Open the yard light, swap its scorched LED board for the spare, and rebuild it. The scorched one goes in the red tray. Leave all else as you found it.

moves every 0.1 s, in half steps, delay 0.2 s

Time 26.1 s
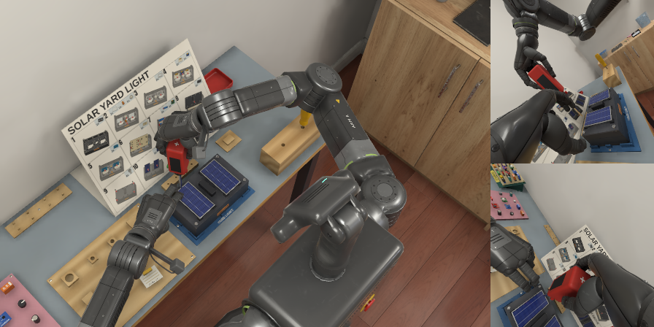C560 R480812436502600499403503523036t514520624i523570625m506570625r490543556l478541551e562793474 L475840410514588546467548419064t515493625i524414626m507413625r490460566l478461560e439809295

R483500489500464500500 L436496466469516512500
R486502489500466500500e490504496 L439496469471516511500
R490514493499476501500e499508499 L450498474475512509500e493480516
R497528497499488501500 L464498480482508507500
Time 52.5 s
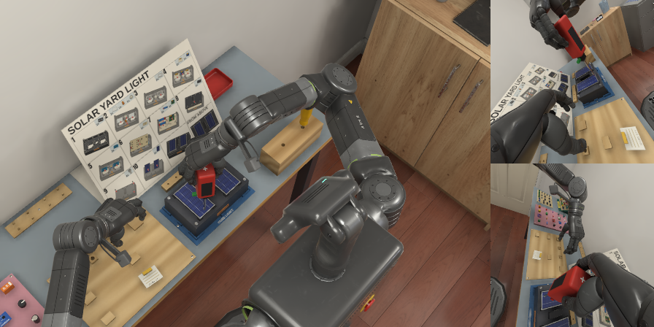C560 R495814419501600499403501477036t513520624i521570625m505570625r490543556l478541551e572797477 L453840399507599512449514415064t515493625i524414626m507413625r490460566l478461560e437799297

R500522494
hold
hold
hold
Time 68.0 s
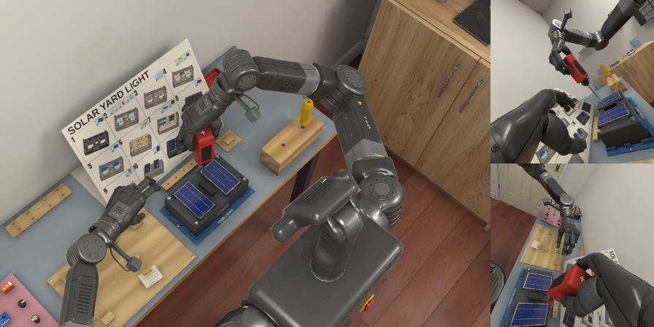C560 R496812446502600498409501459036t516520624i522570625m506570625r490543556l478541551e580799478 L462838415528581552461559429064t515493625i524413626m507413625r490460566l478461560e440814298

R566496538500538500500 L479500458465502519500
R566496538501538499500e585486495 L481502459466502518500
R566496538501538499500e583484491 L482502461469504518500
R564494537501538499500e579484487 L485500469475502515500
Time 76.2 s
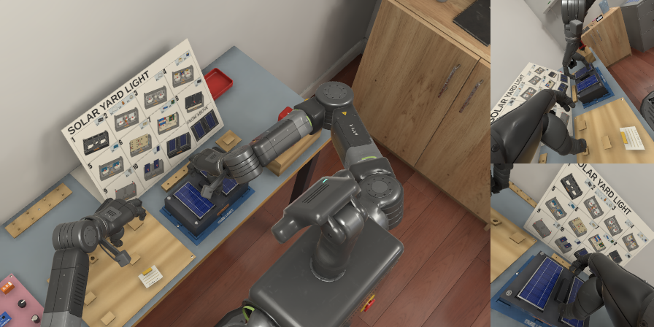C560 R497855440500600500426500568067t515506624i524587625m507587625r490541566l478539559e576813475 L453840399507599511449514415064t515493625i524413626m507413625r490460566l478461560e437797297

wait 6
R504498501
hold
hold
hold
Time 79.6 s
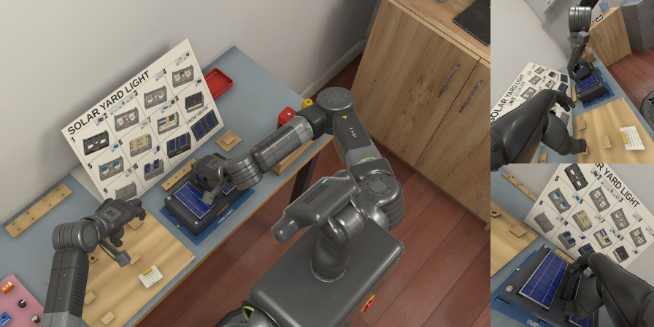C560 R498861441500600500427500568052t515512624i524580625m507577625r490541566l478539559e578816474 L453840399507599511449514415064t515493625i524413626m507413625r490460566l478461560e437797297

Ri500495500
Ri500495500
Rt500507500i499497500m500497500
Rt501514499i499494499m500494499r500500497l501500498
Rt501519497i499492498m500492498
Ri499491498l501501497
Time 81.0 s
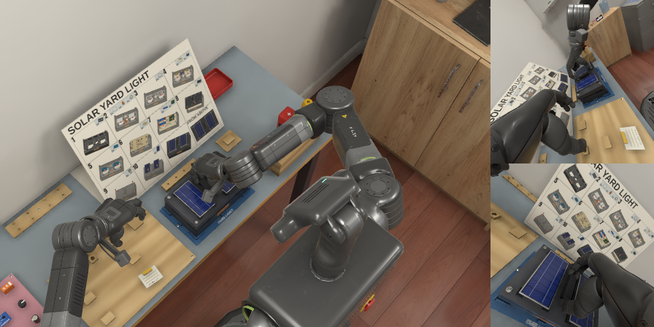C560 R498860441500600500426500568047t515514624i524575625m506576625r490541559l479540554e578816474 L453840399507599511449514415064t515493625i524413626m507413625r490460566l478461560e437797297

hold
Rr499501499l500501499
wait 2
R502474510e503480506
R502454524e512468511
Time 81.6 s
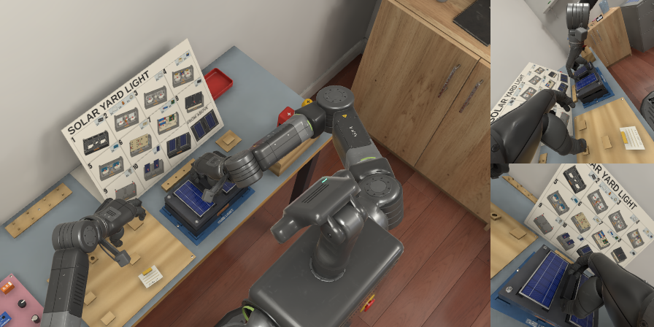C560 R498859441500600500426500568047t515514624i524576625m506576625r490542556l478542551e578815474 L453840399507599511449514415064t515493625i524413626m507413625r490460566l478461560e437797297

R501450559e533464515
R503462589e553468514
R509464609e567470514
R517468610e565470510
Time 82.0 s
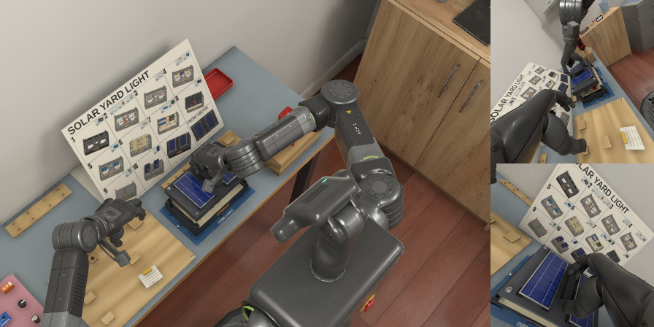C560 R498852446500600500426500568047t515514624i524575625m506576625r490542556l478542551e581810476 L453840399507599512449514415064t515493625i524413626m507413625r490460566l478461560e437797297

R531476607500498500500
R543480602
R557486596501498501500
R567492592501496501500
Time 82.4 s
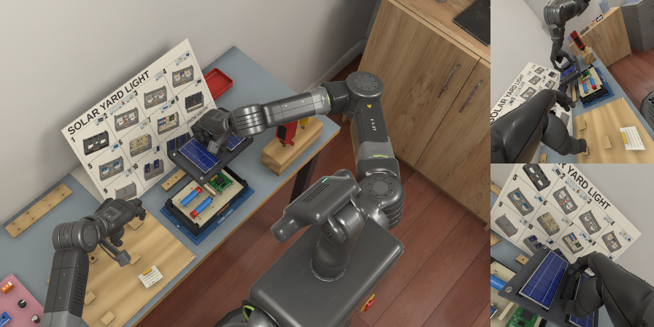C560 R501847469501600500426501567047t515514624i524575625m506576625r490542556l478542551e595804478 L453840399507599511449514415064t515493625i524413626m507413625r490460566l478461560e437797297

R574496590
R577498587500498500500
R574496585500496500500
R573496586e559476482
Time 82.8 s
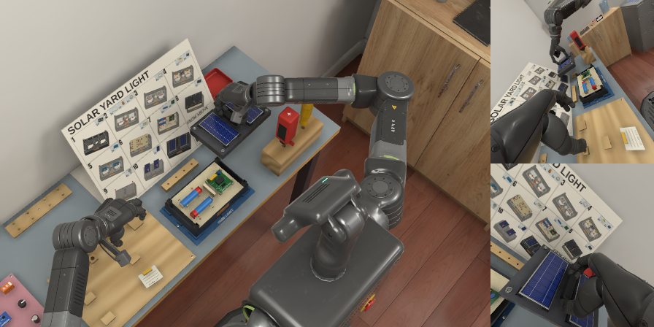C560 R514845489500600500425500566047t515514624i524575625m506576625r490542556l478542551e612801476 L453840399507599511449514415064t515493625i524413626m507413625r490460566l478461560e437797297

R570498586501496501500
R564506586
R536534581500498500500
R503562569
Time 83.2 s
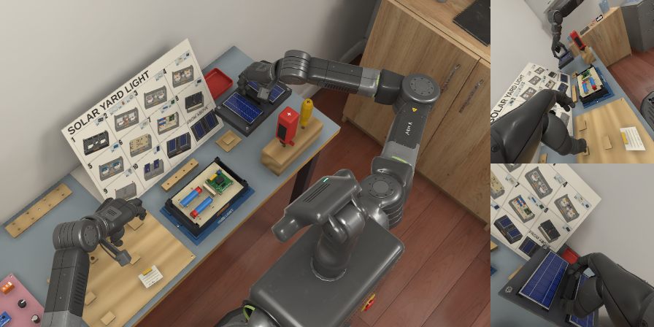C560 R530845508500600500423500564047t515514624i524575625m506576625r490542556l478542551e625797472 L453840399507599511449513415064t515493625i524413626m507413625r490460566l478461560e437797297

R480584550
R472588532
R480572512
R492552500
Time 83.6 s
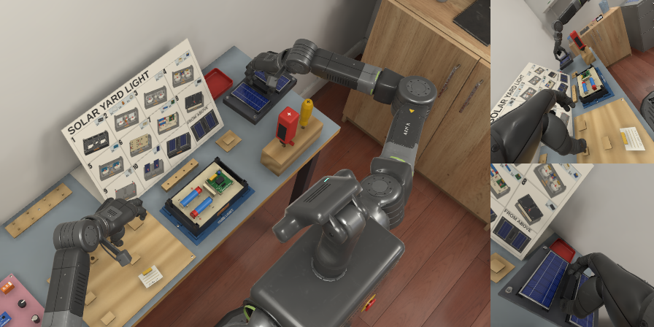C560 R533858523500600499422500563047t515514624i524575625m506576625r490542556l478542551e622801473 L453840399507599511449513415064t515493625i524413626m507413625r490460566l478461560e437797297

R500534494
R501522496
R500508497
hold
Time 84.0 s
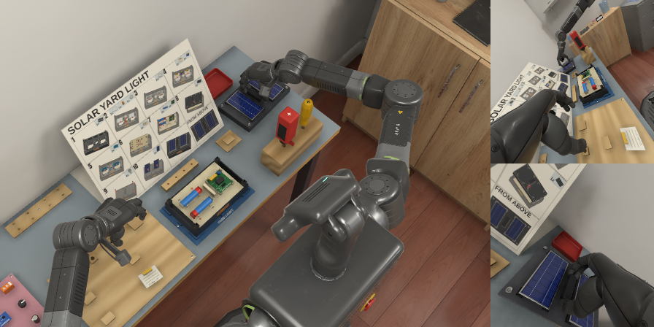C560 R531871525500600500422500563047t515514624i524575625m506576625r490542556l478542551e618806474 L453840399507599511449513415064t515493625i524413626m507413625r490460566l478461560e437797297

Rt500518498r500501499
hold
R500500497t500514499i499493499m500494499
Rt500505500i500498500m500498500r500500501
R500500497t501500500i500501500m500501500
Rt500499500i500502500m500501500r500499500
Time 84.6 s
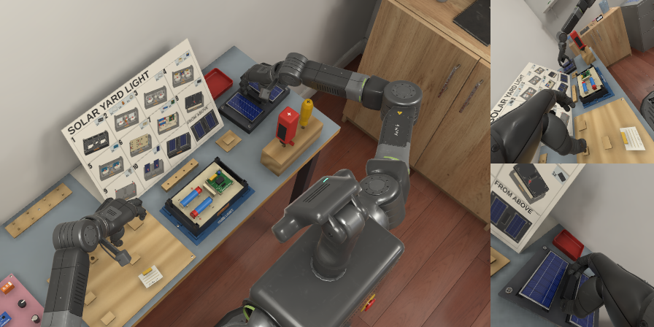C560 R531872525500600500422500563047t514513624i524575625m506576625r490543556l478542551e617807474 L453840399507599511449513415064t515493625i524413626m507413625r490460566l478461560e437797297

Rt500498500i500502500m500502500
Rt500498500i500503500m500503500
Rt501495500i500508500m500507500r500500501l500499501
Rt501492500i500512500m500512500r500499502
Rt501492500i500513500m500512500r500499506l501498505
Rt500497500i500510500m500510500r500499504l501499504
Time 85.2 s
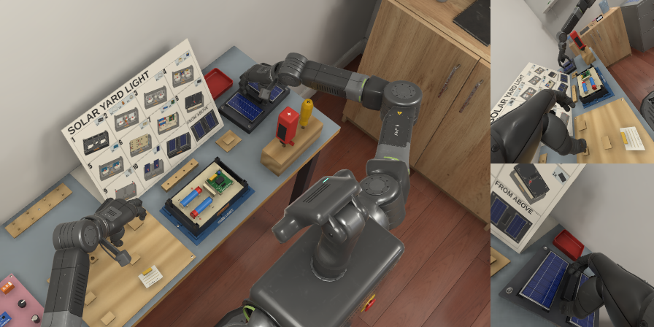C560 R531872525500600500422500563058t515509624i524581625m506581625r490542557l478541552e617807474 L453840399507599511449513415064t515493625i524413626m507413625r490460566l478461560e437797297

R501496499t500502500i500504500
R501484499i500497500r500500502l500500502
R500470500i500495500
R499474499m500497500r500500502l500500502
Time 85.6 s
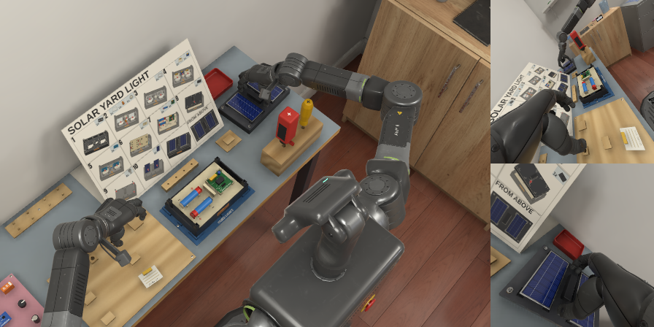C560 R531872525500600500422500563073t515505624i524592625m506592625r490541561l479540556e617807474 L453840399507599511449513415064t515493625i524413626m507413625r490460566l478461560e437797297

Rm500495500r500500502l500500502
R501496499r500500502
Rr500500502
R501492499r500500502l501500501 L504500501t500498500i500502500m500503500
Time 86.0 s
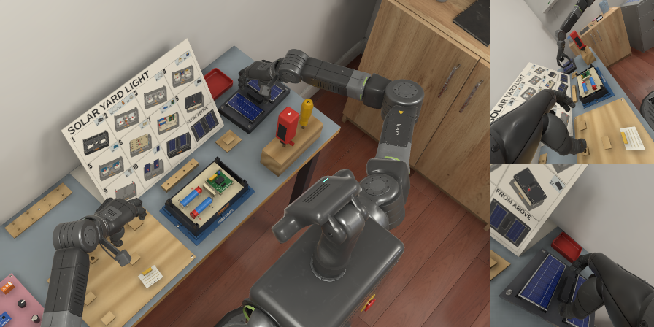C560 R531868525500600500422500563068t515506624i524588625m506589625r490540564l478540558e618806474 L453840399507599511449513415064t515493625i524413626m507413625r490460566l478461560e437797297

R501472499 L519506515t500493500i500508500m500508500
R500444497 L539514535t500489500i500511500m500512500e492500537
R498416493500498500500e510470501 L559522554497504503500t500489500i500511500m500512500e489498564
R498398484500496500500 L574524568496508504500t500490500i500512500m500512500e491502588
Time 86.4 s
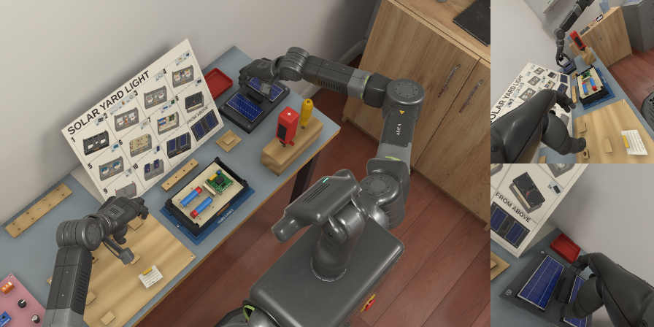C560 R531865525500600500422500563067t515506624i524588625m506588625r490540566l479540559e618805474 L455841401507599511449514415056t515489625i524418626m507418625r490460566l478461560e436797298

R495398465500492500500 L581524575496512504500t500490500i500513500m500512500e495504603
R493406441500486500500 L582526576496512504500t500490500i500512500m500511500e501504606
R490424418500480500500 L582526576494512506500t500490500i500507500m500505500e510504614
R488440405500478500500 L582522576494512506500t500495500i500504500m500503500e518504614
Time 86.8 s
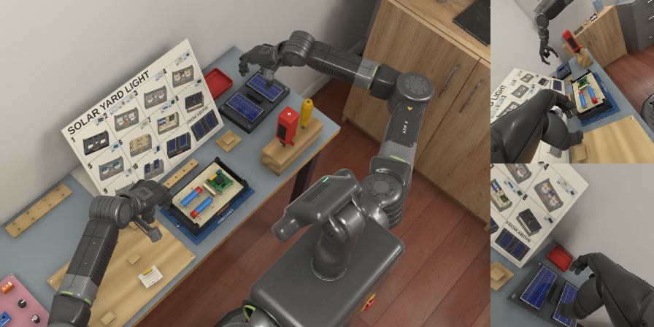C560 R530845520500600500420500560067t515506624i524588625m506588625r490540566l479540559e621798474 L471846416505600507443509418028t515476625i524433626m507434625r490460566l478461560e435798315

R485450397499476499500 L584524575496512504500t500500499e526504611
R485454394499476499500 L579524573496510504500t500493498i499505499m500505499r500500499l500500499
R484456396499476501500 L571526565496510504500t499498500i500500499m500501500r499500500l501500500
R485460400499476501500 L559530554496508504500r500500501
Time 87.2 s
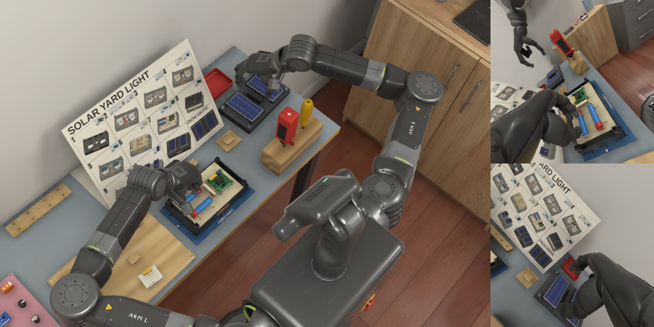C560 R527833501500600501411500546067t515506624i524588625m506588625r490540566l479540559e624795473 L488852432502600502436503423017t516470624i524439626m507438625r490460566l478461560e438798340

R487466421499482499500 L536534532r500500501
R489474442499488499500 L517534514500502500500
R495486468499492499500 L504524501
R498494487
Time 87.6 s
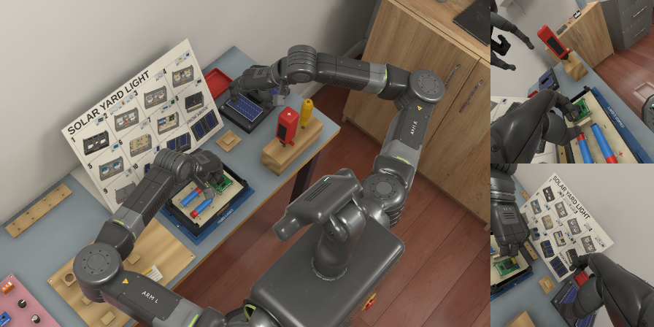C560 R524826483500600501405500532067t515506624i524588625m506588625r490540566l479540559e624794473 L499859442500600499433499426014t515468625i524439625m507439625r490460566l479461560e446801356

L501498499501500501500
hold
hold
hold
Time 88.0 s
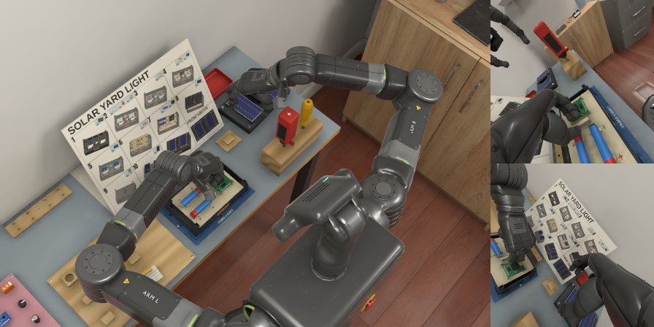C560 R524825480500600500405500530067t515506624i524588625m506588625r490540566l479540559e623793473 L499861442500600499432500426014t515468625i524439625m507439625r490460566l479461560e447804357

hold
hold
hold
R497498494
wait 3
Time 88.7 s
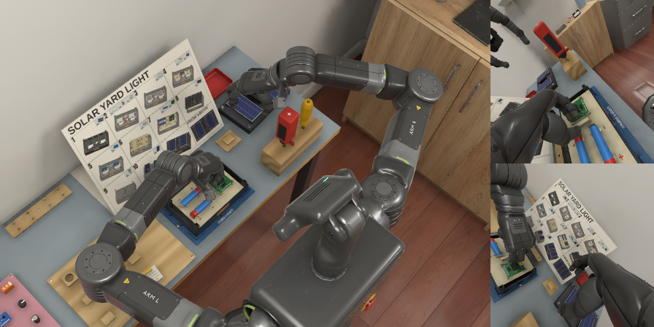C560 R524825480500600500405500530067t515506624i524588625m506588625r490540566l479540559e623794473 L499861442500600500432500426014t515468625i524439625m507439625r490460566l479461560e447803357

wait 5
L501510493
L503522489
L504528490
L503522494
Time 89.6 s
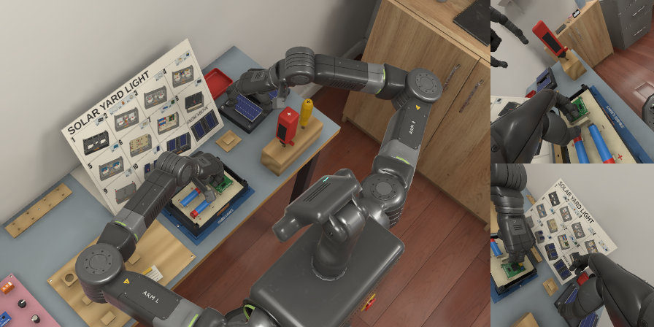C560 R523825480500600500405500530067t515506624i524588625m506588625r490540566l479540559e623794473 L499863442500600500432500426014t515468625i524439625m507439625r490460566l479461560e447804357

L500512497e501502501
Le501498501
Lm500498501
R500498497 L498506496
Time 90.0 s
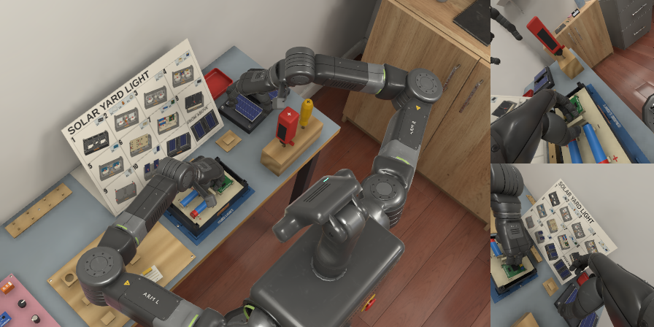C560 R523825480500600500405500530067t515506624i524588625m506588625r490540566l479540559e623794473 L500866441500600500432500426014t515468625i524439625m506440625r490460566l479461560e447806356

Lt500496500i500501501m500501501
Lt500494500i500503501m500504501
Li500504500
Lt500494500i500506500m500505500
Lt500498500i500506500m500499500
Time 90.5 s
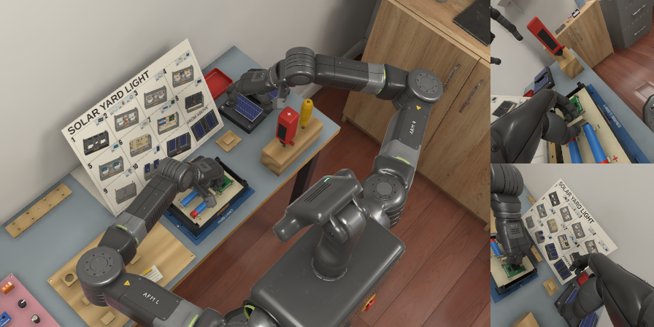C560 R524825480500600500405500530067t515506624i524588625m506588625r490540566l479540559e623793473 L500866441500600501432501426010t515465625i524440626m507441625r490460566l479461560e447806356

Lt500498499i500502500m500501499
Lt501491497i499503498m499504498r500500499l500500499
Lt502485495i498506497m499507497r500500497l500500497
Lt502481493i498508496m499509496
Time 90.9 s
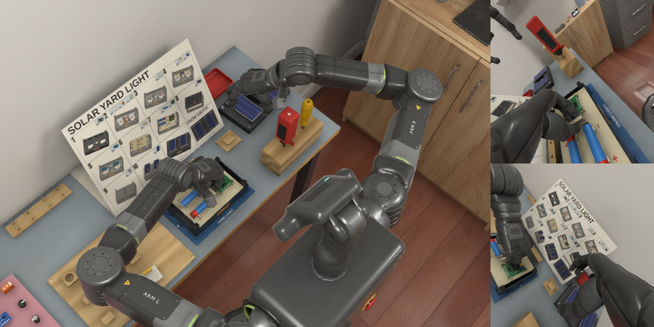C560 R524825480500600500405500530067t515506624i524588625m506588625r490540566l479540559e623793473 L500867441500600500432500426005t515463625i524443626m507443626r490460566l479461560e447806356

Lr500500497
L498498496r500500497l501499498
L498484496l501499498
L500468497r500500497l501499498
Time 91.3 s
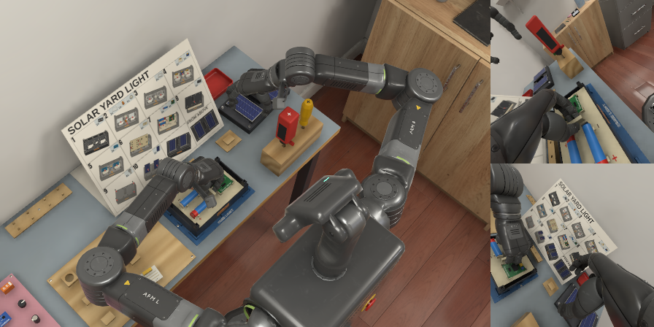C560 R523825480500600500405500530067t515506624i524588625m506588625r490540566l479540559e623793473 L500867441500600500432500426003t515461624i524443625m506444625r490460563l479461557e447806356

L497450497r500500497l500500498
L491446492
L465462470r500499497l500500498e478478468
L437484448e468488438
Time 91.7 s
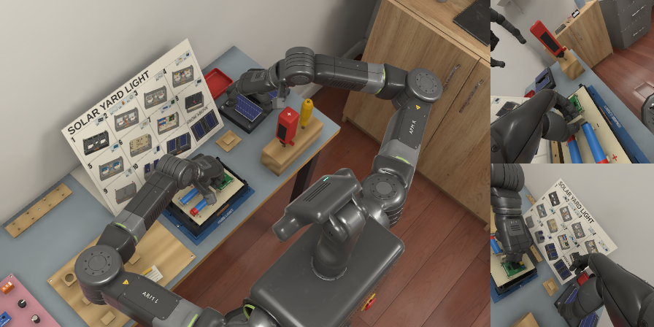C560 R523825480500600500405501530067t515506624i524588625m506588625r490540566l479540559e623793473 L499862441500600500432500426003t515461624i524443625m506443625r490460560l479460554e447803356

L417496434501500501500e464500419
L412498430r499499499l500499499e470502416
L414504428e476504416
L414502431e481502418
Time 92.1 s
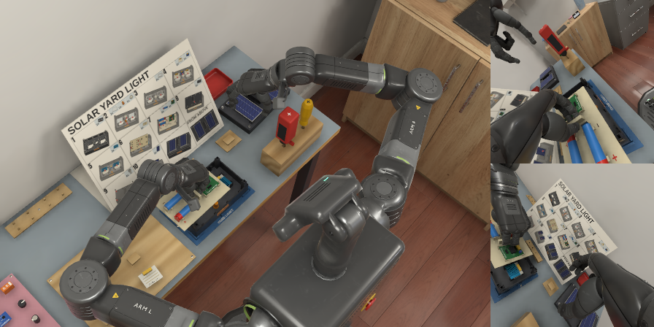C560 R523825480500600500405500530067t515506624i524588625m506588625r490540566l479540559e623794473 L488857432499600501432500426003t515461624i524443625m506443625r490459558l479460552e440801344

R501498499 L414502431r500499499l500499499e486504420
L414502431500500503500e490502421
L411502428e494500422
L412500430e500502428
